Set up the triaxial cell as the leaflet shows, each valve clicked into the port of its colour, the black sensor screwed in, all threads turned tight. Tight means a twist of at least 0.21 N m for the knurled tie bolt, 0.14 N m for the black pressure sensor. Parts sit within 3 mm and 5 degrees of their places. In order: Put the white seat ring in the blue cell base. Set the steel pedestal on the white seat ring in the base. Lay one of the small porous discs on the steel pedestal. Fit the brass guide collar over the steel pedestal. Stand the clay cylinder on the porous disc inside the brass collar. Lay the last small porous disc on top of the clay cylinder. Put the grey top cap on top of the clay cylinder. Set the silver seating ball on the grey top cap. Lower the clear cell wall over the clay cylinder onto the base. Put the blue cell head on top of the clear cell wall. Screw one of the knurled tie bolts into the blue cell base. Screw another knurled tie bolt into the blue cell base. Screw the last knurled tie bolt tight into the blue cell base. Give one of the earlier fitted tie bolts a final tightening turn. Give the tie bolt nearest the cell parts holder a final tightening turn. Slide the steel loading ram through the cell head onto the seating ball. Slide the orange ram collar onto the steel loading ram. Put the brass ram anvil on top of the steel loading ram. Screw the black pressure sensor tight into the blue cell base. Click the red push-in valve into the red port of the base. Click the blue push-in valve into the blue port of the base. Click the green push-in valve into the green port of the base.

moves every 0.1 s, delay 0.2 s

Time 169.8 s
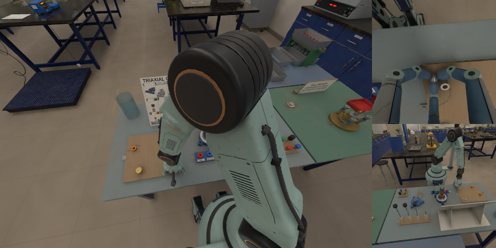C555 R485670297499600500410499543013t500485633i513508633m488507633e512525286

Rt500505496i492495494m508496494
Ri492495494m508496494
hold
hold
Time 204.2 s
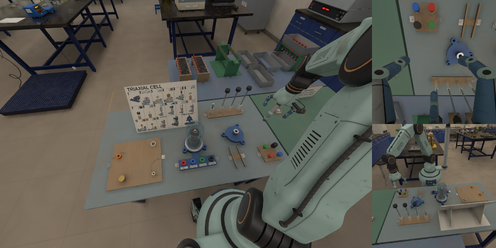C555 R612622356500600501406500535108t500438647i554531647m446531647e572517291

B500475500
B500476500
B500478500
B500481500
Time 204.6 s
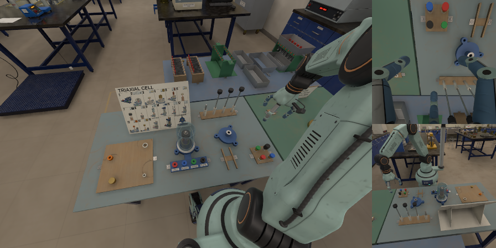C555 R612622356500600501406500535108t500438647i554531647m446531647e573517291

B500484500
B501486500
B501489500
B500491500
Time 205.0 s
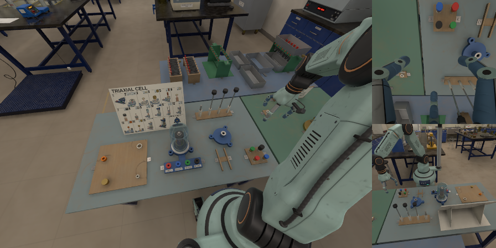C555 R612622356500600501406500535108t500438647i554531647m446531647e572517291

B500494500
hold
hold
hold
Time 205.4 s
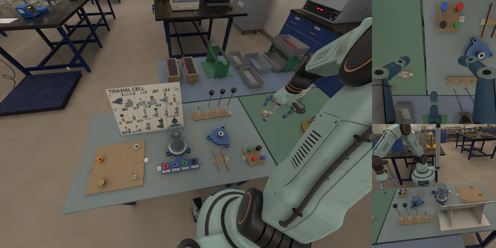C555 R612622356500600501406500535108t500438647i554531647m446531647e572517291

R494500499t500490500i509505500m491505500
R487502498t500489500
R477510497500499500500
R468517497i503502500
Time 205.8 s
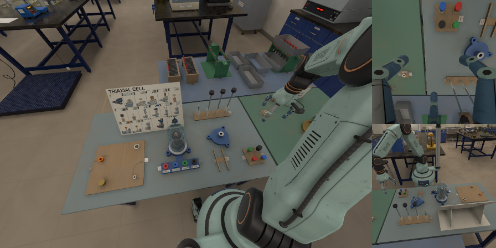C555 R609623355500600501406500535123t500430647i560535647m440535647e571517290

R462523497500498500500
R460526496m499501500
R460528495500499501500
R459528495500498501500
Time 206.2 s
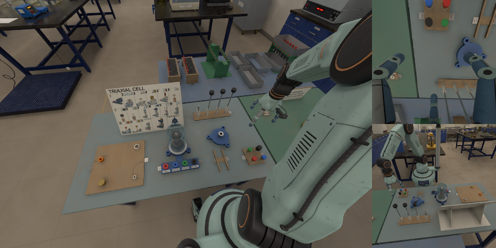C555 R594632354500600501405500533130t500427647i563537647m437536647e566516291

R459528496
R459528496500499500500
R460528496500498500500
R461528496
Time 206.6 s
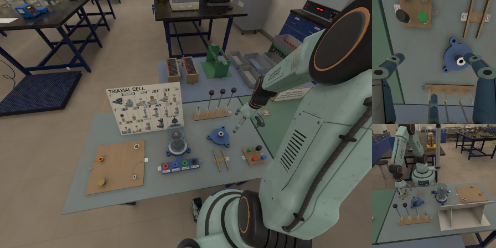C555 R576644352500600501405500531130t500427647i563537647m437537647e561518295

R463527496500499501500
R467525497500499501500
R477520498
R486514498500499501500
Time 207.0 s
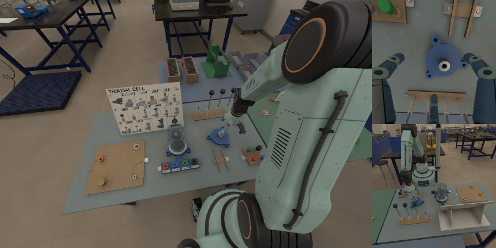C555 R560656350500600500404500529130t500427647i563537647m437537647e555522302

R494507499
hold
R500500500
hold
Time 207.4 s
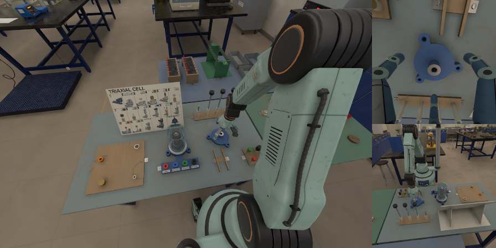C555 R556660350499600500404499528130t500427647i563537647m437537647e553524304

R500501500
R500506501
R500513502501500499500
R499518501
R499520500
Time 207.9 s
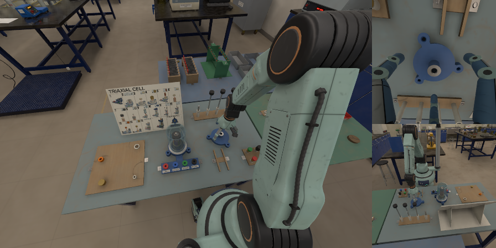C555 R556663351500600501404499528130t500427647i563537647m437537647e553525306

R500521500
R500520500
R500517500
R500513500
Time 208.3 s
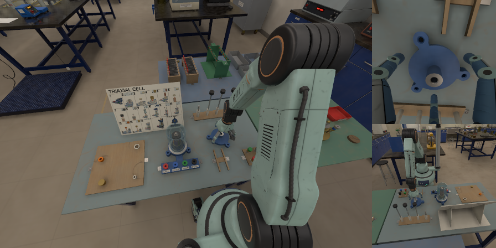C555 R556672350500600501404500528130t500427647i563537647m437537647e553531312

R500508500
hold
hold
hold
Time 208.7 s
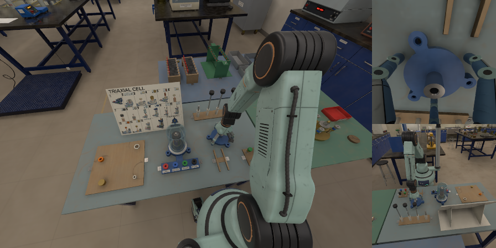C555 R556676350500600501404500528130t500427647i563537647m437537647e553534315

Rt500506500i496498500m504498500
hold
Ri496498500m504498500
Rt500502500i497498500m504498500
Ri496498500m504497500
Rt500502500i496498500m504497500
Rt500503500i496498500m504497500
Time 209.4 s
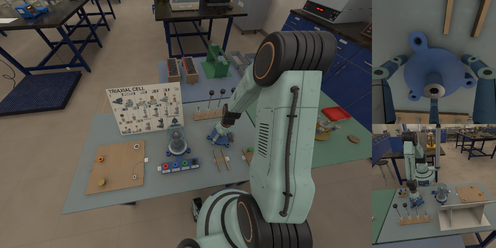C555 R556676350500600501404500528118t500433647i558534647m442534647e553533315

Rt500503500i496498500m504498500
Rt500503500i496497500m499500500
Rt500503500i501500500m499500500
Rt500504500
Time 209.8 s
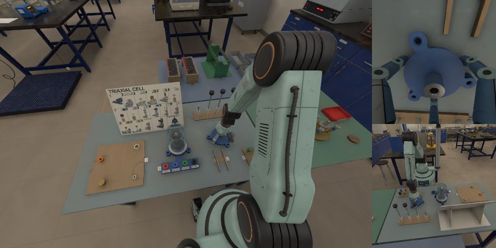C555 R556676350500600501404500528111t500437647i554532647m445532647e553533315

Rt500509501i486491501m515492501
Rt500521500i470482498m530483498
Rt500531497i458476492m542476492
hold
Rt500531497m540477492
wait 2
R500490500
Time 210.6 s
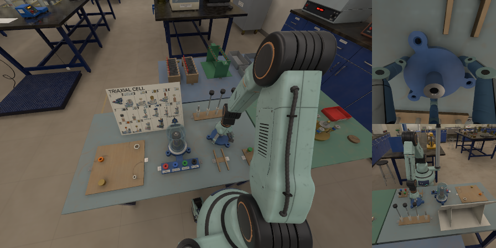C555 R556676351500600501404500528106t500439647i553530647m447530647e553533315

R500479500
R500464501
R500449500
R500443499
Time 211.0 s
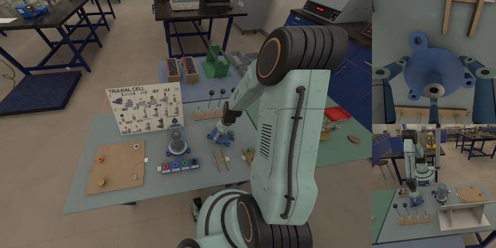C555 R556668350500600501404500528106t500439647i553530647m447530647e553528309

R498442499
R492444498500498500500
R485446497500496500500
R474452494499493500500
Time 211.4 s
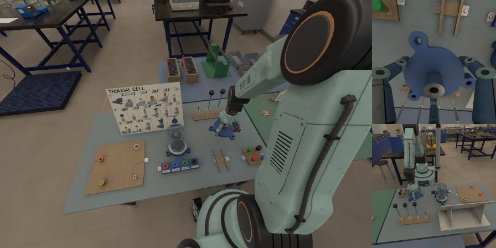C555 R554644350500600502404500527106t500439647i553530647m447530647e552515292

R465459492499490500500
R457469490500488501500
R452477489500488501500
R450483488499487501500
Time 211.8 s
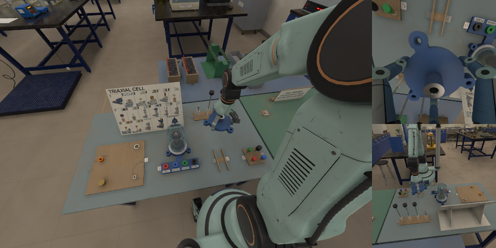C555 R540626347500600502401500513106t500439647i552530647m447530647e548509278

R449485487499486501500
R448486487500486501500
R449486488500486501500
R449487488499487501500
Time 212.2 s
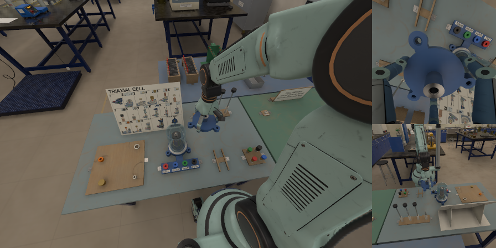C555 R517620341499600501400500493106t500439647i552530647m447530647e544508273

R448488488499487501500
R452494489500487501500
R458501490500489501500
R472509493500493501500
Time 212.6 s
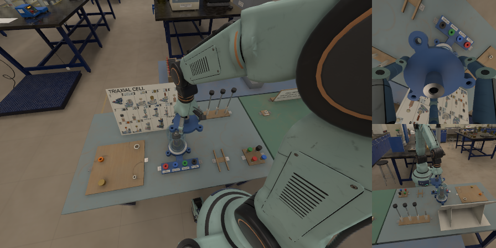C555 R495616335499600500404499473106t500439647i552530647m447530647e539509274

R486515497500496501500
R496513499i461477492m540476492
R499508500
hold
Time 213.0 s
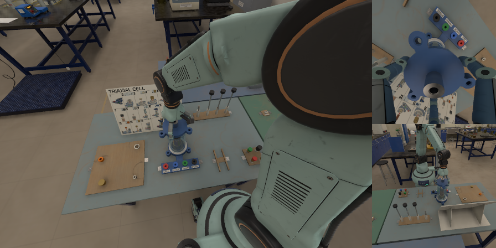C555 R487622333499600500406499466106t500439647i552530647m447530647e534511277

R501499499
hold
hold
hold
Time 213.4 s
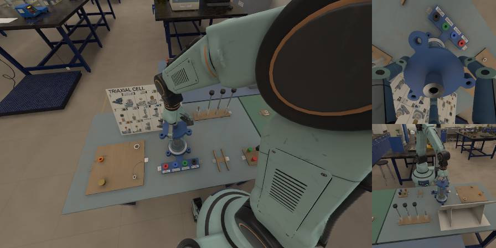C555 R487623333498600500406499466106t500439647i553530647m446530647e534511278

R500498500
R500499500
R501500500
R501501499501499499500
R502501499
R501502499
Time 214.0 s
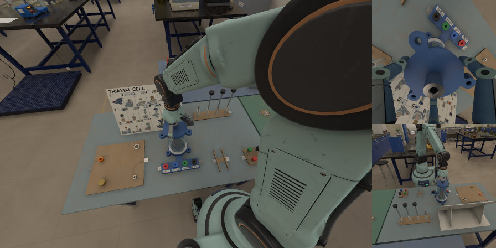C555 R487624333499600500406499466106t500439647i552530647m446530647e533511278

R500502499
R500503499
R500503500i461476491
R501502500
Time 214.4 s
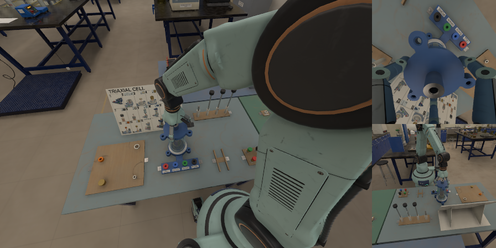C555 R488626333499600501406500466106t500439647i552530647m446530647e533512279

R501502500
R500503500
R500503500
R500502499
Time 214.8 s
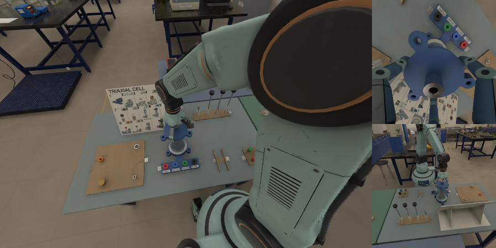C555 R488628333499600501406500466106t500439647i553530647m447530647e532512280

hold
hold
R500498500
hold
hold
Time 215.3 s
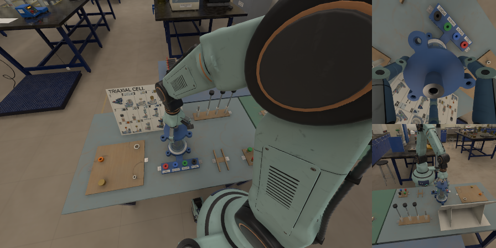C555 R488628333500600501406500466106t500439647i552530647m446530647e532512280

hold
R500498500
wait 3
Rt500530497i464477493m538478493
R500501500t500514500i482489499m519489499
R501503500t500499500i500500501m500500501
R501504500t500498500i502501500m498501500
Rt500496500i503502500m497502500
Rt500490500i507504500m493504500
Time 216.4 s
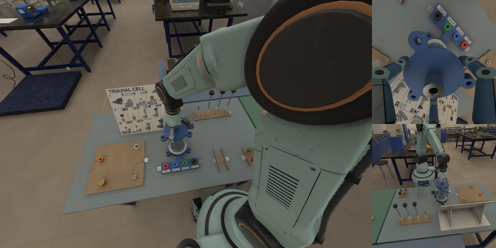C555 R488629333499600501406500466110t500437647i555531647m444531647e532512280

Rt500492500i507505500m493505500
Rt500497500i503502500m497503500
Ri500501499
hold
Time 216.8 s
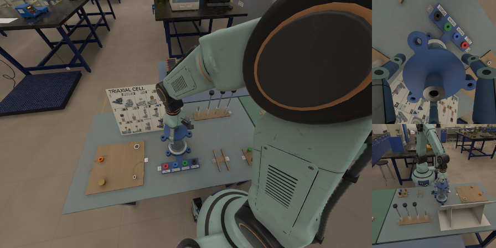C555 R488629333499600501406500466125t500430647i560535647m439535647e532512280

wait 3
R500496500
R500490500
R500482500
R500475500
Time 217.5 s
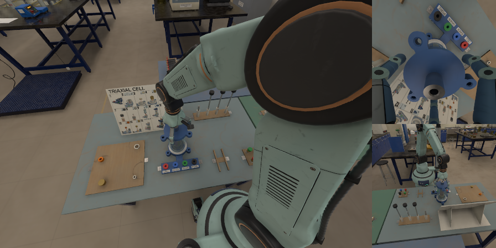C555 R488627333499600501406500466125t500430647i560535646m439535647e532512279

R500474500
R500480500
R499486500
R499492500
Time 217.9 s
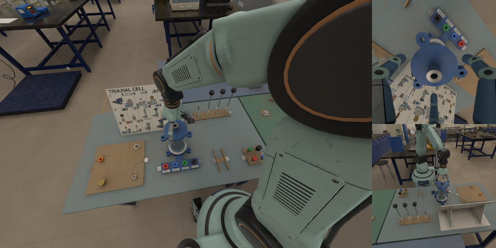C555 R488617333499600501406500466125t500430647i560535646m439535647e536510275

R500496500
hold
hold
R500499501t500501499i499499500
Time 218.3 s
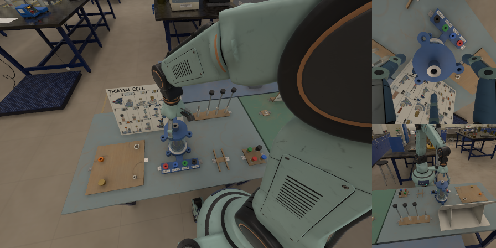C555 R488615333499600501406500466125t500430647i560535646m439535647e536509274

R502493503500501500500t500512499i489493500m509495499
R506487508500503500500t500512500
R516486520500506500500t500509500i490494500m509495499
R525489532500510500500t500505500i489494500m510494500
R529496539500512500500i489494500m511494500
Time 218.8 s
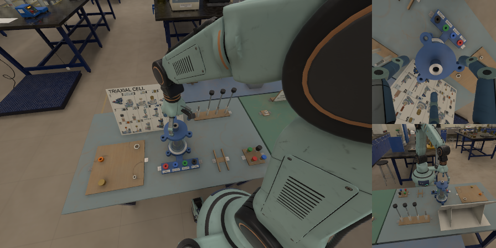C555 R490611336499600501405500469104t500441646i551529646m447531646e538509274

R531501541500512500500t500505500i489494500m511494500
R531504541500512500500t500507500i490494500m511494500
R531505541500513500500t500509500i490494500m510494500
R532505542501513499500t500509500i490494500m510494500
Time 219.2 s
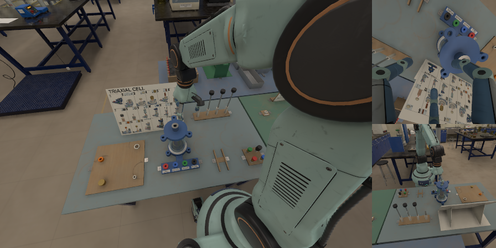C555 R503610353499600500401499486082t500446646i538522647m459524646e539512283

R532505542501513499500t500512500i495497500m510494500
R532505541500513500500t500512500i496497500m504498500
R532505543500513500500t500512500i497498500m504498500
R532506542501513499500t500502499i496497499m504498499
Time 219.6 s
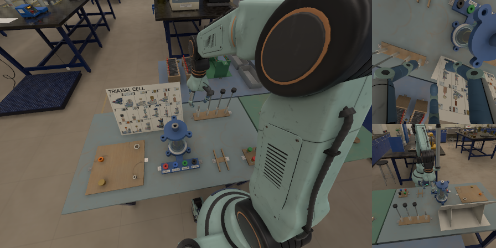C555 R517612371499600500400499505056t500459647i529517647m471517646e540518295

R531506541501512499500t500510497i484491494m517490494
R530506539501512500500t500503499i496498499m503498499
R527507535501511500500t500513497i487493495m512493495
R520507527500508500500t500500502i507504503m493504503
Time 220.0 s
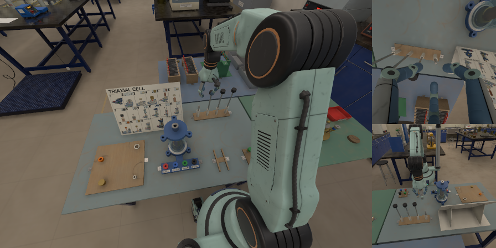C555 R531614389499600500403499524034t500470645i519511644m481511644e544528308

R512507517500505500500t500498502
R505504507
R501501501501501499500
hold
